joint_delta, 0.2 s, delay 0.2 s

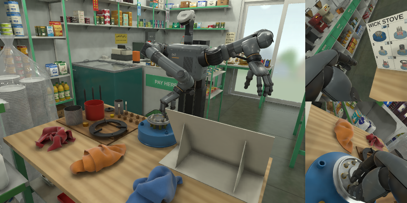R joints 101 7 -97 67 -108 89 -60, 523 123 140, 4 -4 -100, 79 -62 5, 0, tips 17 37 123, 25 58 125, 6 48 122, -14 43 56. L joints 71 139 -74 116 -91 59 -132, 399 523 332, 0 0 -100, -70 -71 0, 96, tips 17 13 122, 29 -106 123, 6 -107 125, -18 -107 121. Torso joints 683. Camera 1417 636 579, -78 -53 -33, -57 82 2

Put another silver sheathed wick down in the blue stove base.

R500500500500500500500527t500489501i501511500m500524501r500499505
